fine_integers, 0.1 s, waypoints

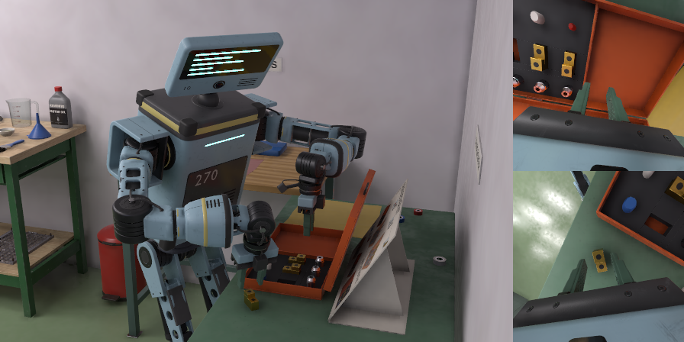R 450 -226 949, -25 10 -96, 39 92 0, 44. L 396 95 979, 0 -1 -100, -42 91 -1, 31. Base. Camera 1430 -1284 1739, -64 70 -32, 74 67 0
45002,-22581,94922,-5780,-28165,-726,4421,39558,9475,97859,6688,-30665,95,3085,0,0,0

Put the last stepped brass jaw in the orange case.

44942,-22588,95063,-5717,-28263,-696,4421,37569,15096,98845,6909,-30582,13,3085,-4,-14,2
